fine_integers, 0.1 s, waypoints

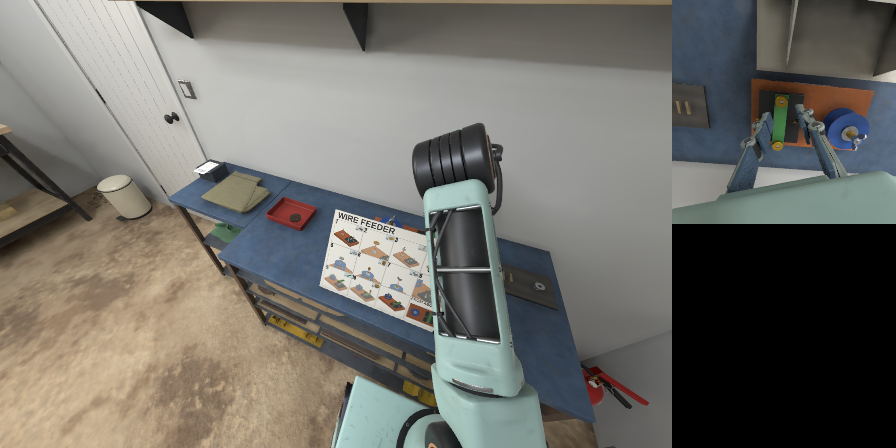R 614 35 966, -4 0 -100, -31 95 1, 42. Base. Camera -4 165 1542, 65 26 -71, 37 -93 0
61376,3459,96589,4939,-30662,-128,4167,0,0,0

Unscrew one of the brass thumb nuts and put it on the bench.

61317,3306,95886,4941,-30672,-125,4167,1,-16,0
